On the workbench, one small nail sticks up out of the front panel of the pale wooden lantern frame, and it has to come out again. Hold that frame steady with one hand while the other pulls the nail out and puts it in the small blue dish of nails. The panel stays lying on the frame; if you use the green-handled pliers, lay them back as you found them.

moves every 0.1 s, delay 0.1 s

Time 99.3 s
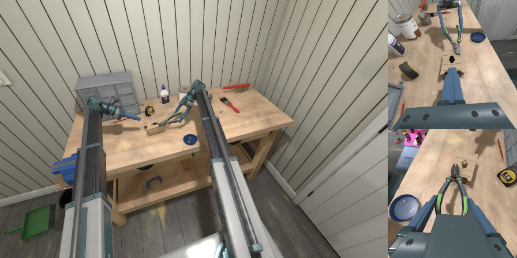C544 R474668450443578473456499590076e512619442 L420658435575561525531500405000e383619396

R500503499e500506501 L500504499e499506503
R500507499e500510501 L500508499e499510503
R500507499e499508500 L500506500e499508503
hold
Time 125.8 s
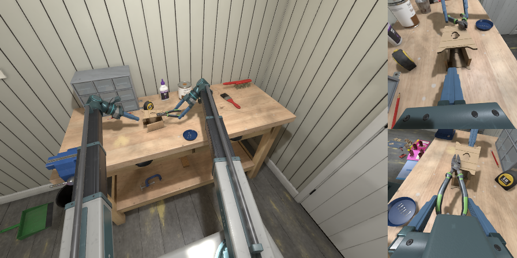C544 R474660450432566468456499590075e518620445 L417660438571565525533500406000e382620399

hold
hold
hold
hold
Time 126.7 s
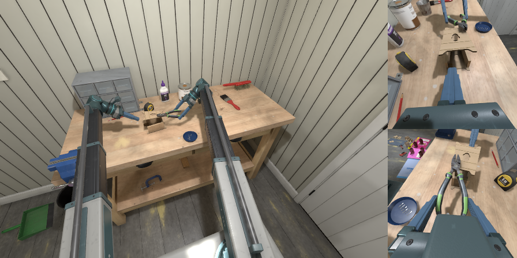C544 R474662450434568468456499590075e517619445 L417660438571566525533500406000e382619399

R500503500502499497500
R500503500502499497500
R500503500502499497500
R500502500501500497500
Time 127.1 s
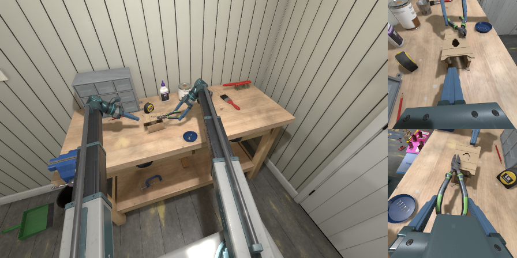C544 R474664451438572470455499589075e515619444 L417660438571566525533500406000e382619399

hold
R500498499
R500497499501500500500
R500497499
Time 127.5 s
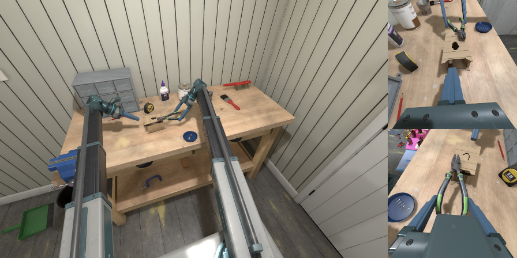C544 R474666451440574470455499589075e514619444 L417660438571566525533500406000e382619399

hold
hold
R500497500
R500496501
hold
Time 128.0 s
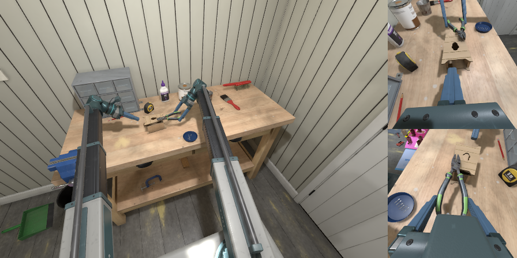C544 R474666451440575471455498589075e513619444 L417660438571566525533500406000e382619399

hold
hold
R500497499
R500497500
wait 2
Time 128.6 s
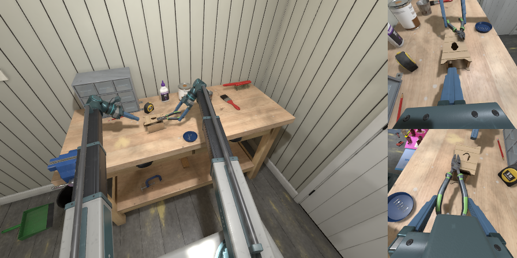C544 R474666452440575471455498589075e513619444 L417660438571566525533500406000e382619399

hold
R500498499 L500499499
R500503499e500507502 L500504499e499507501
R500509499e500512502 L500510499e499512501
R500509499e500513502 L500510499e499513501
R500504499e499507502 L500504499e499506501
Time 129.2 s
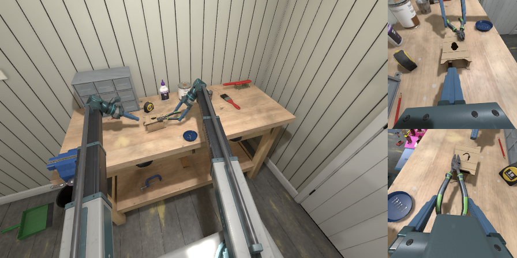C544 R474666452440575471455498589075e513619445 L416660438571566525533500406000e382619400

hold
hold
hold
hold
L504493500501500497500
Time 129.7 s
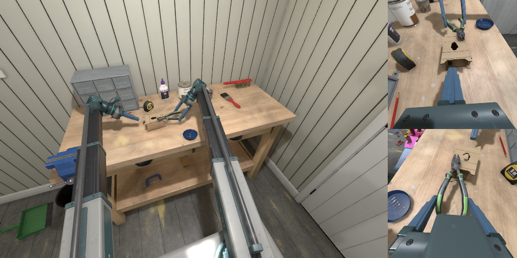C544 R474666452440574471455498589075e513619445 L416660438571566525533500406000e382619399

L508487501502500494500
L514483502503500492500
L520481503503500491500
L527486505502500494500
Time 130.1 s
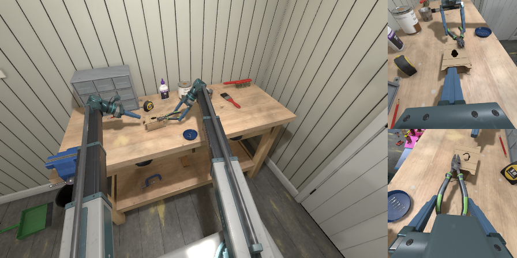C544 R474666452440574471455499589075e513619445 L421656439577558526533500406000e382619399

L531493506
L533497506
L532498506
L532499507
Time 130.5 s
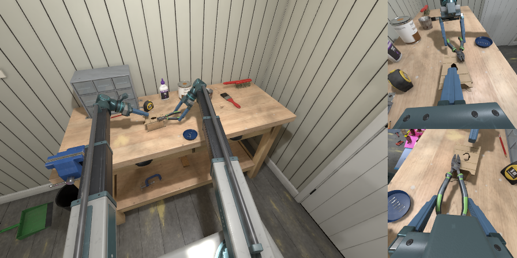C544 R474666452440574471455499589075e513619445 L434654442579555527533499406000e391619401

L531500507500500501500
L529503507500500503500
L527507507499500505500
L519508505498500506500
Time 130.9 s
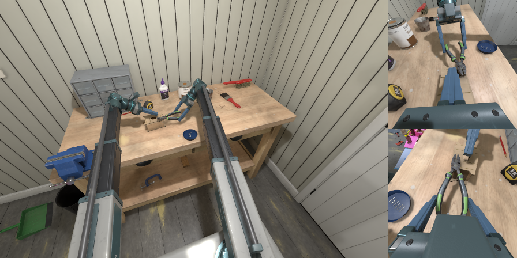C544 R474666452440574471455499589075e513619445 L446656445577558527533500406000e403619404

L510507503498500505500
L503504500
L501500499
hold
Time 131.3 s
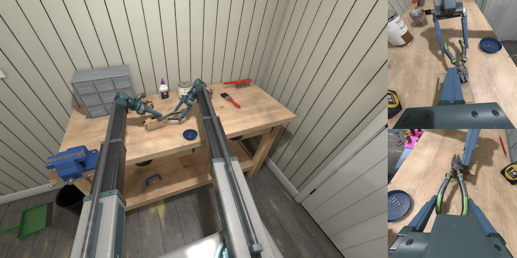C544 R474666452440574471455498589075e513619445 L450659446573563525533500406000e410619406

hold
L500500499500500501500
L500502499499500503500
L500502499
hold
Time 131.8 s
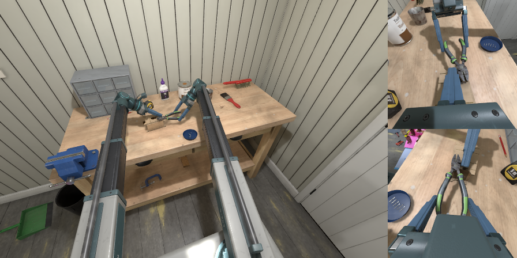C544 R474666452440574471455498589075e513619445 L450660446572565525533500406000e411619406

hold
L500500499500500501500
L500501499
hold
L500501500500500501500
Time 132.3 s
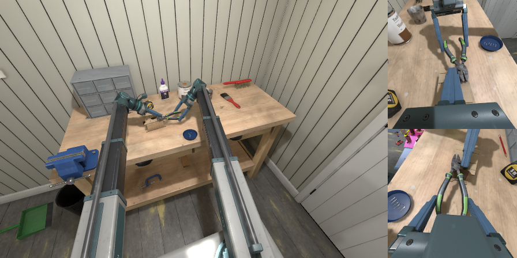C544 R474666452440575471455498589075e513619445 L450660447571566525533500406000e411619407

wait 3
L499502499499500501500
L499502499499500502500
hold
R500498499499499501500
hold
hold
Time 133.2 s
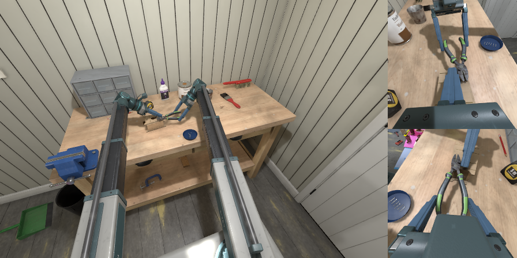C544 R474666452440575471455499589075e513619445 L450660447571566525533500406000e411619407

L500503500
hold
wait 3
R500497500
R500496500499499502500
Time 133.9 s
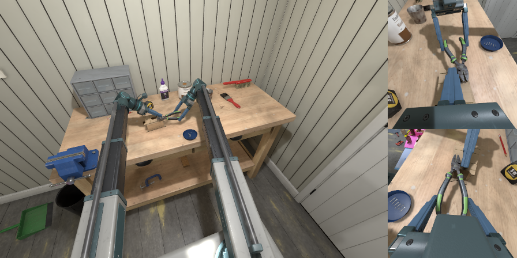C544 R474666452440575471455499589075e513619445 L450660447571566525533500406000e411619408

R500495499499499503500
R500494499499500503500
R500494499498500503500
R499494499498499503500
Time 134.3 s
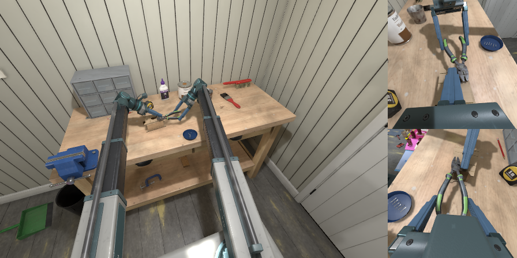C544 R474664452438573470455498589075e514619446 L450660447571566525533500406000e411619408

R499494500499499503500
R499495499499499503500
hold
hold
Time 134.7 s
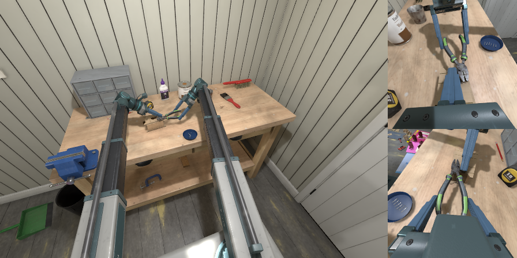C544 R474663452437571469454499589075e515619447 L450660447571566525533500406000e411619408

hold
R500496499499500502500
R500495499
R500494499499500503500
R499494500498499503500
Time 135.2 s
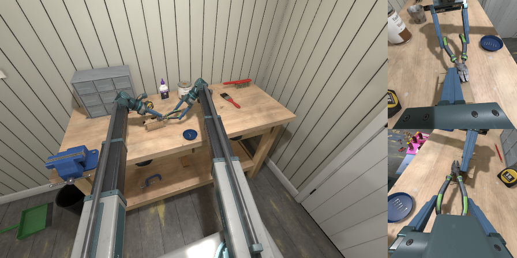C544 R474663452436570469455499589075e515619447 L450660447571566525533500406000e411619408

R499494500498499503500
R499494499498500503500
R499494499499500503500
R499494499499500503500
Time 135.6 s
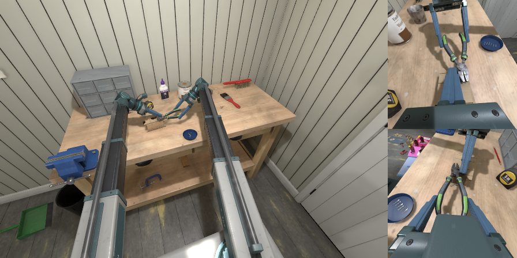C544 R474661452434567467454499589075e516619448 L450660447571566525533500406000e411619408

L499503499
hold
hold
hold
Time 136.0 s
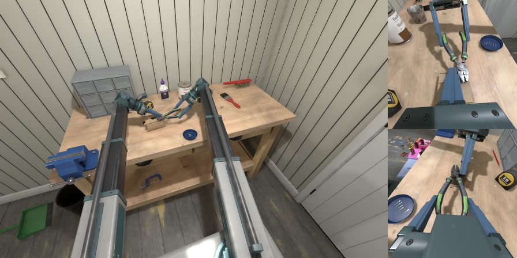C544 R474660452433566466454499589075e517619448 L450660447571566525533500406000e411619408

R499497500499500502500
R499495500
R499494499499500503500
R499493499499500503500
R499493499499500503500
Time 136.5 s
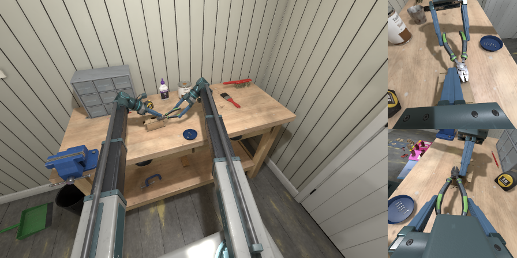C544 R474659452431564466454499589075e517619449 L450660447572565525533500406000e411619408

R499493500499500503500
R499494500499501503500
R499495500499501502500
R499496500
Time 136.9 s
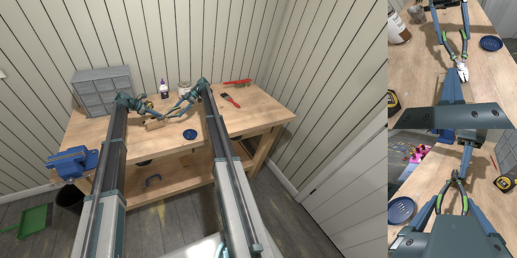C543 R473658452430562465454498589075e518619449 L450660447571565525533500406000e411619408

hold
hold
R499497500500501501500
R499496500499501502500
hold
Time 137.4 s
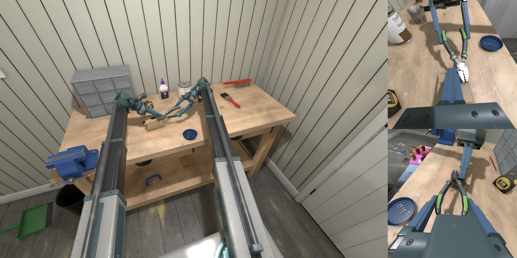C543 R473657452429561464454499589075e519619449 L450660447571565525533500406000e411619408

R499497500
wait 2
R499497500
R498496500500500502500
hold
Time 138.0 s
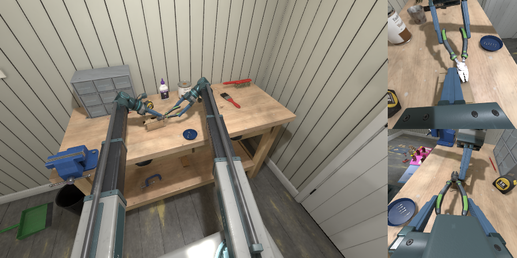C543 R473657452429560464454499589075e519619450 L450660447571565525533500406000e411619408

hold
hold
R499497500
R499496500499501502500
hold
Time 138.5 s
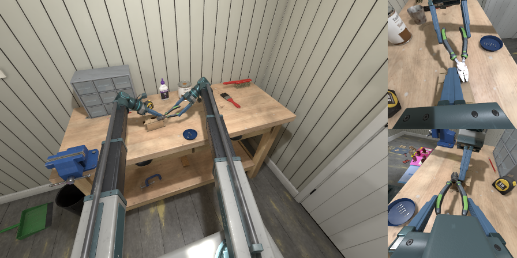C543 R473656452428559463454499589075e519619450 L450660447571565525533500406000e411619408

hold
R499497500500501501500
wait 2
R499497500
R499496500500501502500
hold
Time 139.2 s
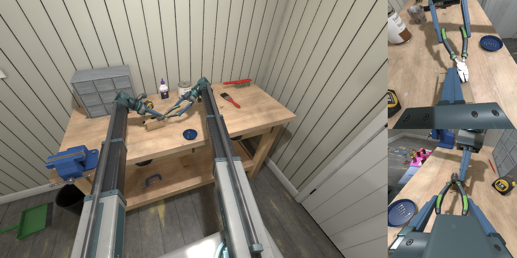C543 R473656452428559463454499589075e519619450 L450660447571565525533500406000e411619408

R499496500
hold
hold
R499496500499500501500
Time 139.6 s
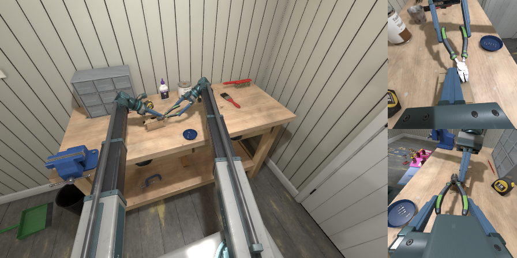C543 R473655452427558463454498589075e520619450 L450660447571565525533500406000e411619408

hold
R499496500
R499496499500501502500
hold
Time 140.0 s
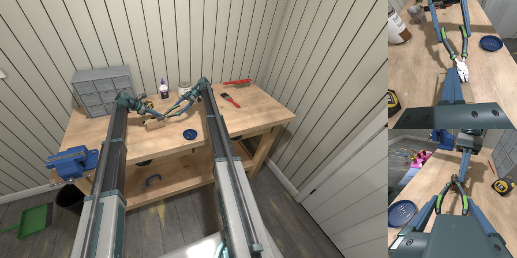C543 R473655452427557463454499589074e519619450 L450660447571565525533500406000e411619408

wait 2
R499497500
R499496500
R499496500499500502500
R499496500
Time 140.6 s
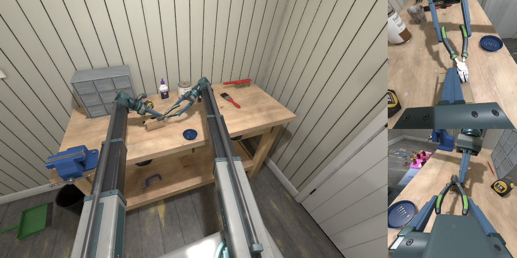C543 R473654452426557463454499589074e520619450 L450660447571565525533500406000e411619408

hold
hold
R499496499
R499495499
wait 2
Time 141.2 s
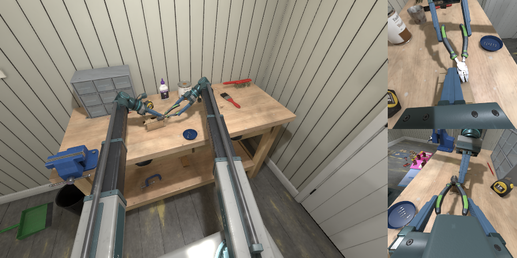C544 R473654452426556463454499589074e520619450 L450660447572565525533500406000e411619407

hold
R499495500500500502500
R499494499499500502500
hold
R499496500
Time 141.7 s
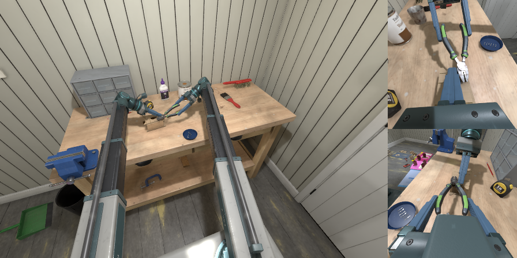C544 R473653451425555462454499589074e520619450 L450660447572565525533500406000e411619407

hold
hold
R499496499
R499495499500501502500
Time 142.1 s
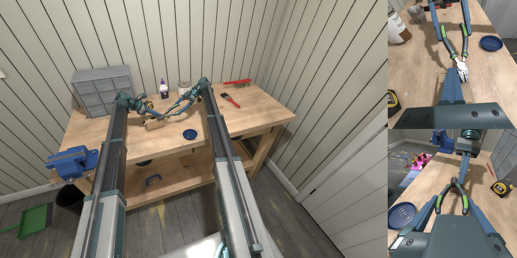C544 R472653452426555462454499589074e520619450 L450660447572565525533500406000e411619407

hold
R499495500500500502500
hold
hold
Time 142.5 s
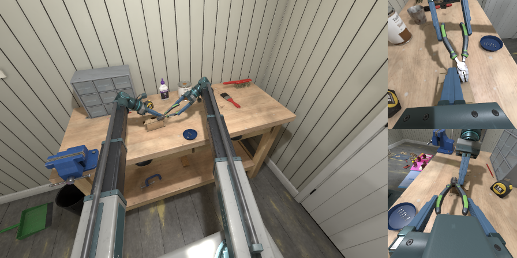C544 R472653451425554462454499589074e520619450 L450660447572565525533500406000e411619407

R499496499
hold
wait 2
R499495500500500502500
hold
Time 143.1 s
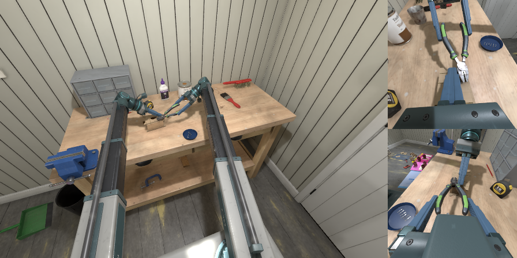C544 R472653451425554462454499589074e520619450 L450660447572565525533500406000e411619407

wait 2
R499495499
R499494499500501502500
hold
R499495500500500502500
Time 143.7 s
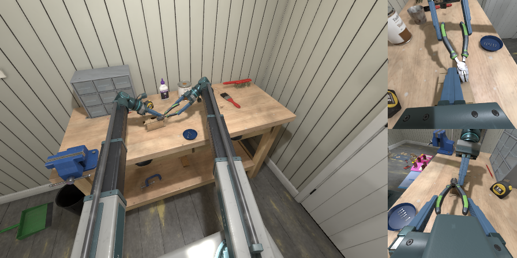C544 R472652451424553462454499589074e520619450 L450660447572565525533500406000e411619407

hold
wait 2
R499495499
hold
R499495499500500502500
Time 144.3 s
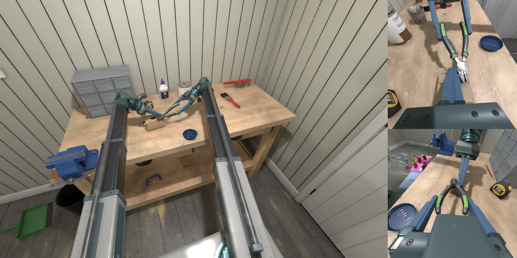C544 R472652451424553462454499589074e520619450 L450660447572565525533500406000e411619407

hold
hold
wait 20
R499496500
R499495500499500502500
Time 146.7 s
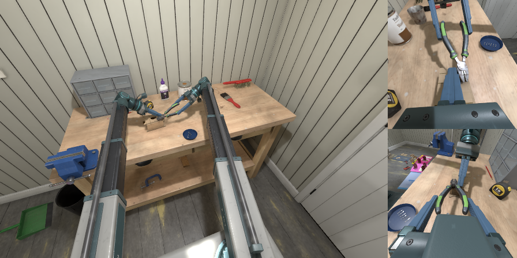C544 R472652451424552462454499589074e521619450 L450660447572565525533500406000e411619407

hold
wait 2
R499495499
R499495499500500502500
R499495499
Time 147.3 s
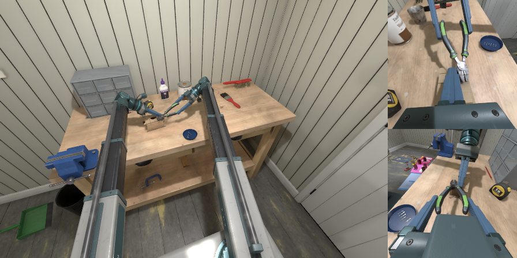C544 R472651451423551461454499589074e521619451 L450660447572565525533500406000e411619407

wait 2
R499495499499500502500
R499494499
hold
R499495499500500502500
hold
